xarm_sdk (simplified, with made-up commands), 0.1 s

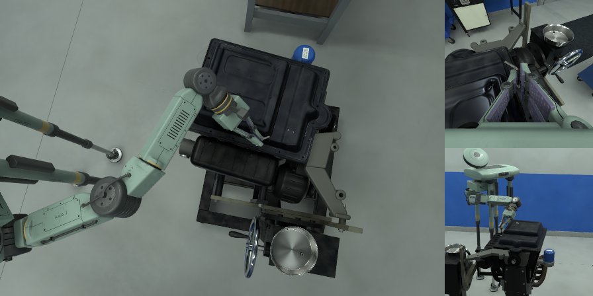R 387 735 1019, 77 26 -58, 32 -95 0, 4. Camera 476 552 1885, -14 9 -99, 56 83 0
arm.set_servo_cartesian([386.8, 734.5, 1019.4, -179.7, -54.7, 18.1])
arm.set_gripper_position(28)

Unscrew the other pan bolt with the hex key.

arm.set_servo_cartesian([387.7, 734.0, 1018.5, -180.1, -54.3, 23.5])
arm.set_gripper_position(0)
